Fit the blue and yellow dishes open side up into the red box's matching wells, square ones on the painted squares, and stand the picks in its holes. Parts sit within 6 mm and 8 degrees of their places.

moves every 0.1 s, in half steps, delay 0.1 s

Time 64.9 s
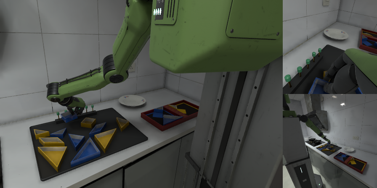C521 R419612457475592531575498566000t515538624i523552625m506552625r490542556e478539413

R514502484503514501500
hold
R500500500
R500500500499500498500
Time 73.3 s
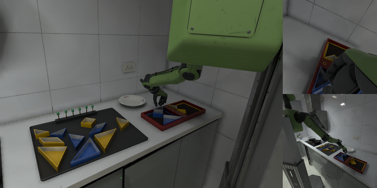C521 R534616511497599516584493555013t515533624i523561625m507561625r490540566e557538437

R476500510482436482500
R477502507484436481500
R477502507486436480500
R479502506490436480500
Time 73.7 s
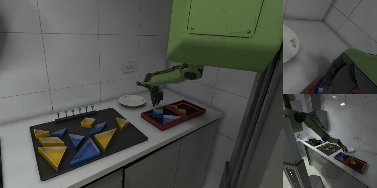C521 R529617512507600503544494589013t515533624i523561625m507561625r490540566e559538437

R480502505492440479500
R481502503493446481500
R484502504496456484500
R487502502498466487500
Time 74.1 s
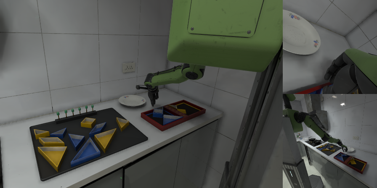C521 R526617513518598503510495599013t515533624i523561625m507561625r490540566e560537437

R492500502498478492500
R496500500
R499500498500498500500
hold
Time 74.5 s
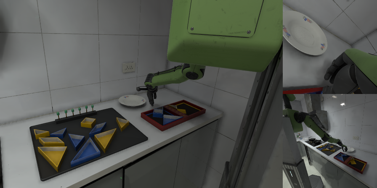C521 R525617514523597505496496600013t515533624i523561625m507561625r490540566e560537437

R500500500500500500500
hold
hold
B500500502
B500500510
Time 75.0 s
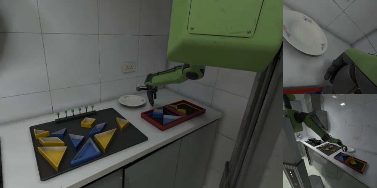C521 R525617514522597505496496600013t515533624i523561625m507561625r490540566e560537437

B500500522
R497500499 B500500535
B500500545
R495498498 B500500554
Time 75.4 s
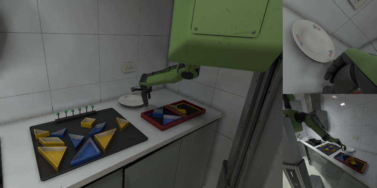C521 R512617512522597507489496599013t515533624i523561625m507561625r490540566e554537438

B500500563
B500500570
B500500576
R499500498500498500500 B500500579
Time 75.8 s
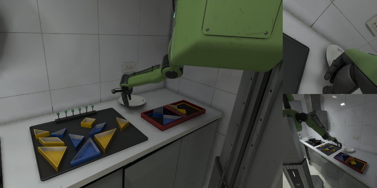C521 R480617502520597511471496595013t515533624i523561625m507561625r490540566e536537437

B500500582
B500500582
B500500581
B500500578
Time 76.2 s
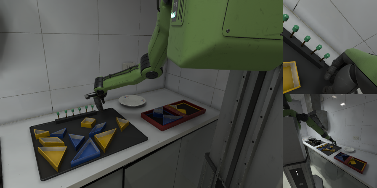C521 R439617478517597516446496584013t515533624i523561625m507561625r490540566e508537430

B500500574
B500500567
B500500558
B500500549
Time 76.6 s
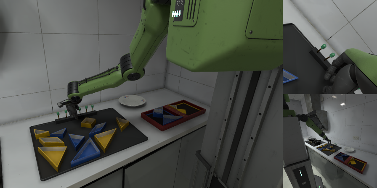C521 R415617456514597519432496573013t515533624i523561625m507561625r490540566e494537422

R501500502 B500500539
B500500528
R501500502500502500500 B500500516
R504500503
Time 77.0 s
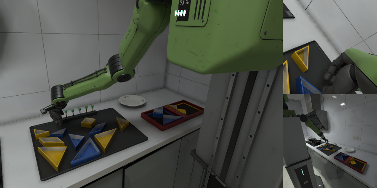C521 R403617441512597520425496565013t515533624i523561625m507561625r490540566e483537414

hold
hold
hold
hold
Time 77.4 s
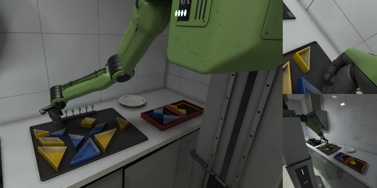C521 R403617442512597520425496566013t515533624i523561625m507561625r490540566e483537414

R497514499497500499500
R497528499496498497500
R498536496494498496500
R498536496495498498500
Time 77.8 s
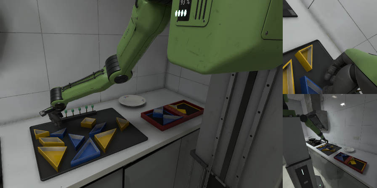C521 R403622442513598518424498565013t515533624i523561625m507561625r490540566e480538411

R499536498495500498500
R500532500496500496500
R500526500496500497500
R500520500497500499500
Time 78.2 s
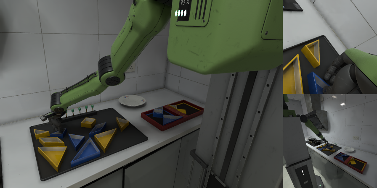C521 R403628441515598514424502565013t515533624i523561625m507561625r490540566e475539406

hold
R500502500500500500500
hold
hold
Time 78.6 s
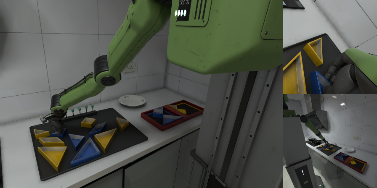C521 R403630441515598513424503565013t515533624i523561625m507561625r490540566e472538404

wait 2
Rt500505500i500495500m500496500
hold
Rt500505500i500495500m500496500
Rt500505500i500495500m500496500
Rt500505500i500495500m500496500
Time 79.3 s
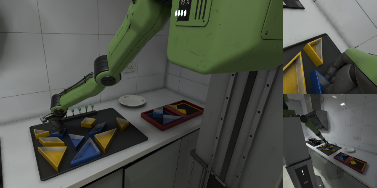C521 R403630441515598513424503565004t515537625i523556625m507557625r490540566e472538404

Rt500502500i500497500m500496501
Rt500504499i500498499m499500500
Rt501509497i499497498m499498498r500500499
Rt501513495i499495498m499497497r500500497
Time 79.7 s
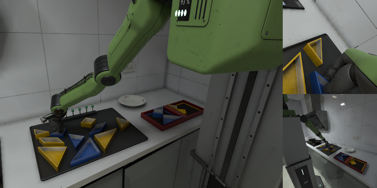C521 R403630441515598513424503565001t515538625i524553626m507554626r490540566e472538404

Rt501514495i499494498m500495497
Rt501512496r500500497
Ri498493497r500500497
hold
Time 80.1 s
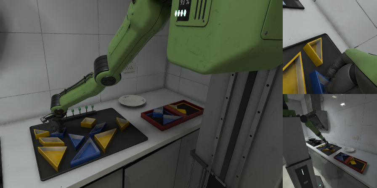C521 R403630441515598513424503565000t515540624i524553626m506555625r490540562e472538404

Rr500500497
hold
Rt502512496i499494498r500501497
hold
